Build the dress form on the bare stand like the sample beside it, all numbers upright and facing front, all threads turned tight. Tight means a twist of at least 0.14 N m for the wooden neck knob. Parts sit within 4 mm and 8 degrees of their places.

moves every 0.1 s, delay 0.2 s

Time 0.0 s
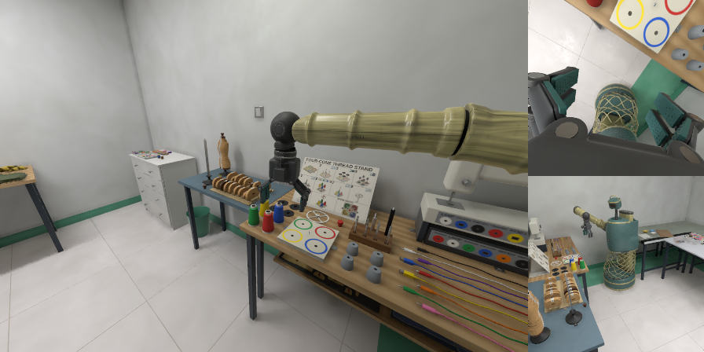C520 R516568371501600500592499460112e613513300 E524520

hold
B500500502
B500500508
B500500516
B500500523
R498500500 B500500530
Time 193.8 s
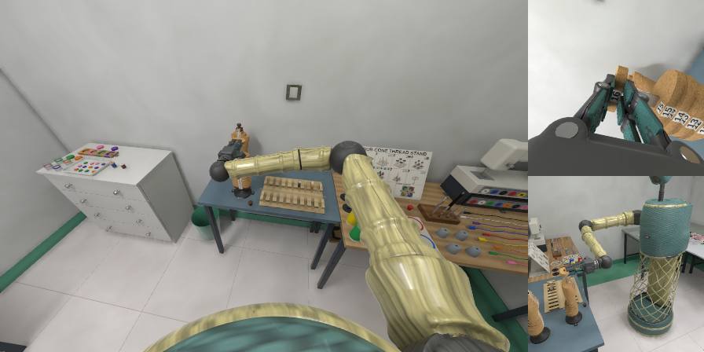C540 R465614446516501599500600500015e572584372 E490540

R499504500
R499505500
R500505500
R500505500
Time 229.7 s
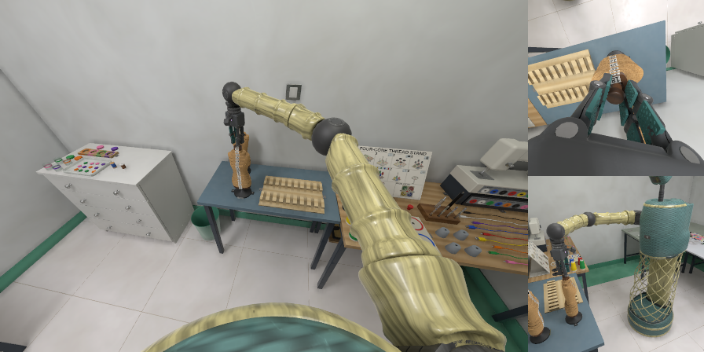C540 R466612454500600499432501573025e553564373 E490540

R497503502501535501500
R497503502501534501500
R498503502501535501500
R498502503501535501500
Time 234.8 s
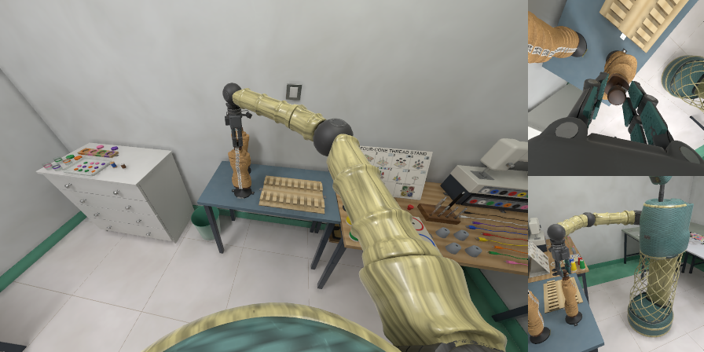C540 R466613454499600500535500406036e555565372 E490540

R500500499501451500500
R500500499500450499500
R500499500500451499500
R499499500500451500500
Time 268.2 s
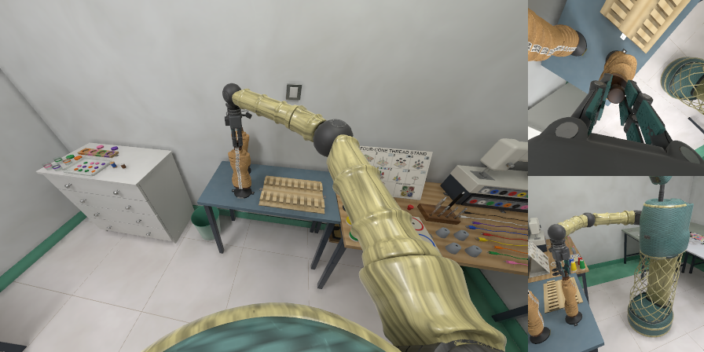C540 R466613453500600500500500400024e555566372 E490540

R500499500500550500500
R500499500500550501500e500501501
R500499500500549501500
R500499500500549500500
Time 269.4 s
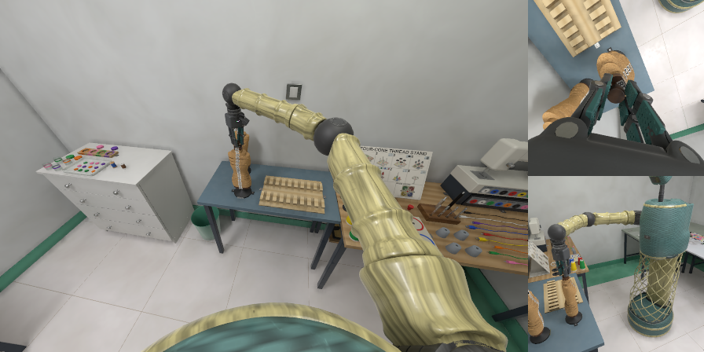C540 R466613453500600500418500443024e555565372 E490540

R500500500500519500500
R500500500500514500500
R500500500500509500500
R500500500500505500500
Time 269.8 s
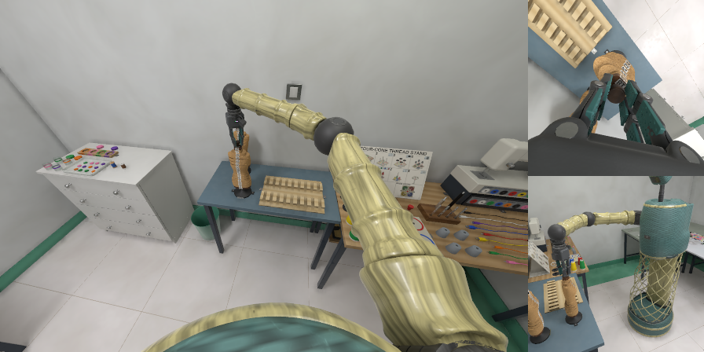C540 R466613453500600500405500469024e555564372 E490540

hold
hold
R500500500500501500526
hold
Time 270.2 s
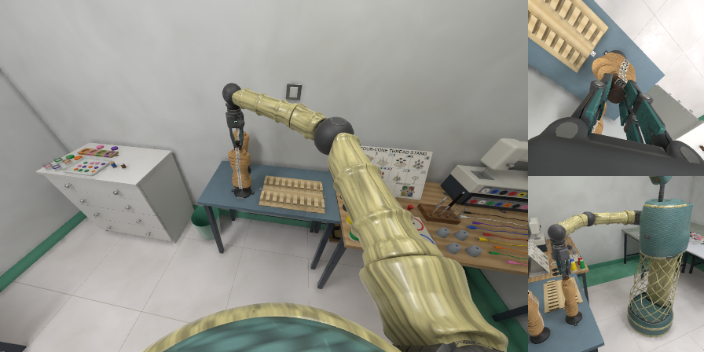C540 R466613453500600500403500474024e555564372 E490540

hold
hold
R499497499
R499487499
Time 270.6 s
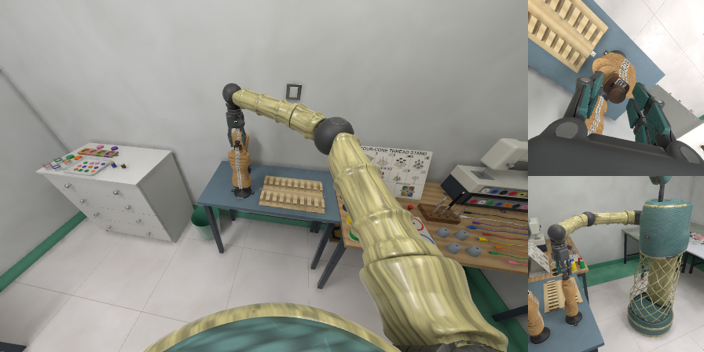C540 R466613453500600500403500475050e555564372 E490540

R500475499
R500463499e496485498
R499457499
R499462500
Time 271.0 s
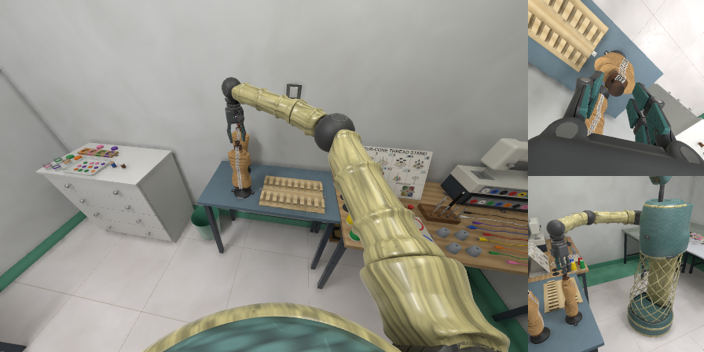C540 R466601453500600500403500475050e554560372 E490540

R500472500
R500486500
R500495500
hold
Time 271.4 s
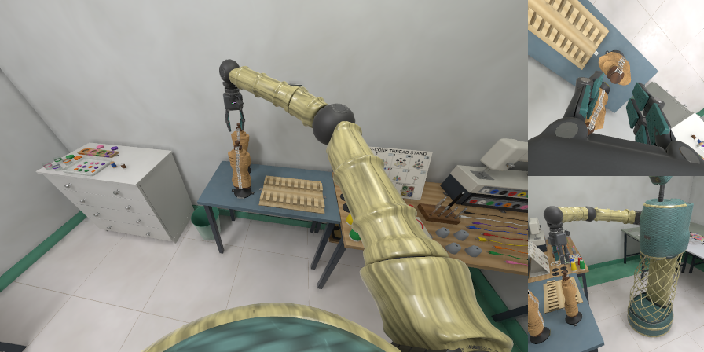C540 R466591453500600500403500475050e552553371 E490540

hold
hold
hold
hold
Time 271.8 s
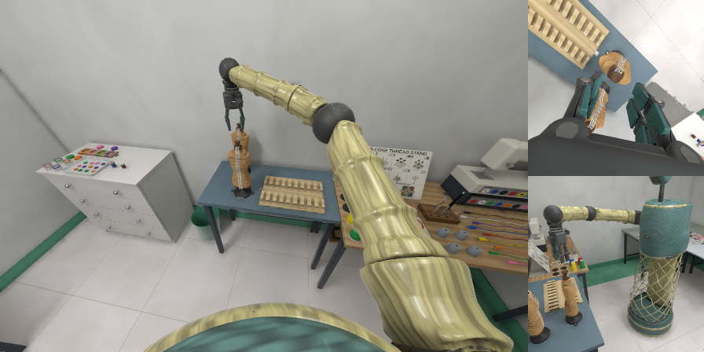C540 R466591453500600500403500475050e552553371 E490540

hold
hold
hold
hold
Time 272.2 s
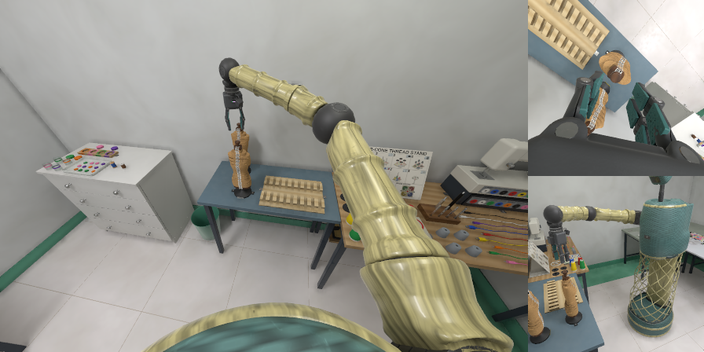C540 R466591453500600500403500475050e552553371 E490540

done
